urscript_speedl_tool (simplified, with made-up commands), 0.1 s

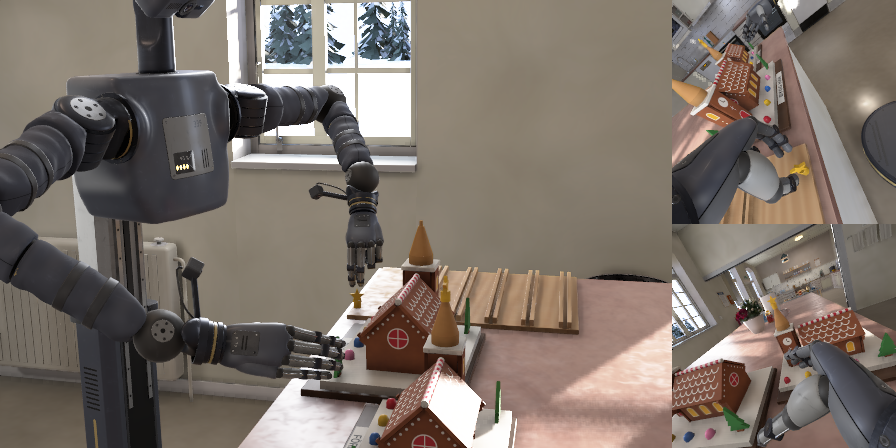R -53 456 1210, 57 44 69, 81 -20 -55, 96, tips 15 -12 123, 21 106 124, 4 106 125, -13 107 122, -28 104 102. L 34 502 1748, 0 100 0, 2 0 100, 30, tips 15 -24 124, 24 -69 125, 7 -70 125, -10 -40 66, -21 -39 60. Base. Camera 1480, 0 22 98, 100 2 0

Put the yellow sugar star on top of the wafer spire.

right: speedl(in_tool([0.000, 0.000, 0.000, 0.00, 0.00, 0.00]), a=5)
right: rq_move(0)
right: set_thumb([0.000, 0.000, 0.000])
right: set_index([0.000, 0.000, 0.000])
right: set_middle([0.000, 0.000, 0.000])
right: set_ring([0.000, 0.000, 0.000])
right: set_little([0.000, 0.000, 0.000])
left: speedl(in_tool([0.003, 0.000, 0.056, 0.00, 0.00, 0.00]), a=5)
left: rq_move(199)
left: set_thumb([0.000, 0.000, 0.000])
left: set_index([0.000, 0.000, 0.000])
left: set_middle([0.000, 0.000, 0.000])
left: set_ring([0.000, 0.000, 0.000])
left: set_little([0.000, 0.000, 0.000])
set_base([0.000, 0.000, 0.00])
